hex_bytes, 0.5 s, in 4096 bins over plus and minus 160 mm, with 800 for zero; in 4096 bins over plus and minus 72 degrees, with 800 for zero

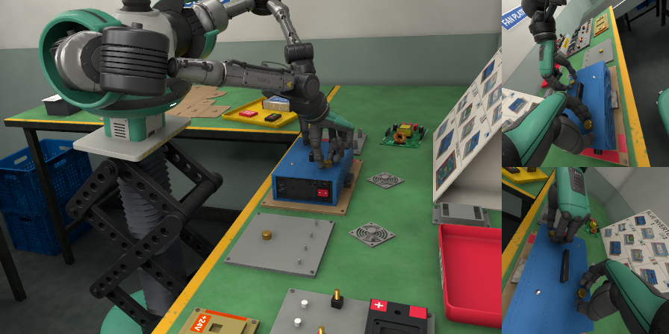R 140 402 908, 0 100 -1, 73 1 68, 27, tips 15 26 124, 24 67 126, 7 68 125, -10 40 66, -22 39 59. L 112 403 1068, 1 100 1, -14 -1 99, 27, tips 15 -26 124, 24 -67 125, 6 -68 125, -10 -40 66, -22 -39 59. Base. Camera 492, -3 41 91, 100 8 0

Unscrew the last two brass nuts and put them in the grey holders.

7FE7FC804800807CF5B8C8008008008008008008008008008008008008008008007FA7FC80080A7FECF3B8B800800800800800800800800800800800800800800800800800800
